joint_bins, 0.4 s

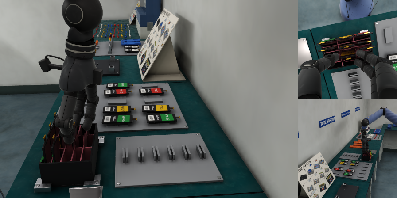R joints 130 62 -133 128 -75 19 86, 535 -388 92, -14 7 -99, 43 90 0, 47, tips 0 -36 176, 15 35 178, -15 32 178. Torso joints 593. Camera 535 -1006 416, 25 89 -39, 96 -27 0

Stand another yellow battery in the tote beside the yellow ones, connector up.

132 128 131 128 125 131 128 82 128 128 128 128 128 128 128 129 128 128
